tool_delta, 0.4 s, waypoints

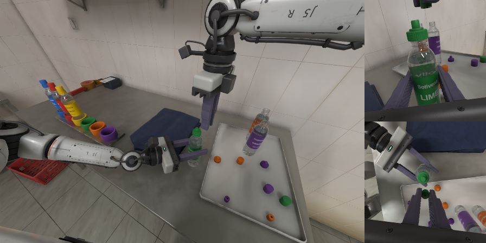R 80 255 294, 0 100 0, 62 0 78, 17. L 75 393 313, 92 17 36, 36 0 -93, 50. Base. Head 14 40. Camera 503, 0 64 76, 100 0 0

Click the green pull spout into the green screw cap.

R529491507500501504494 L500500500500500500496 B500500500 E501500
